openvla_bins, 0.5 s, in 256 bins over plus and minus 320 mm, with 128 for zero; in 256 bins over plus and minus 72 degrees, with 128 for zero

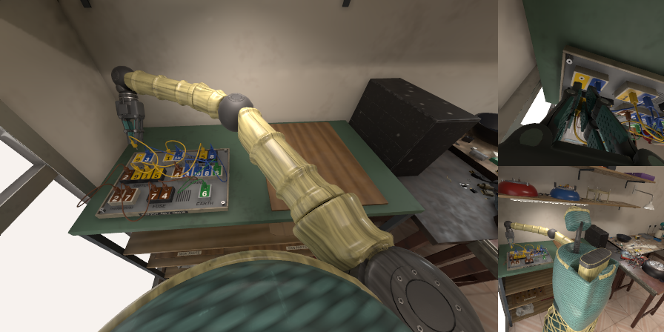R -465 -110 681, 5 98 18, 100 -5 5, 11. Base. Head -22 46. Camera 526, 0 -69 -72

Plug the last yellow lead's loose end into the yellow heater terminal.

126 129 129 127 128 128 14 128 128 128 128 128
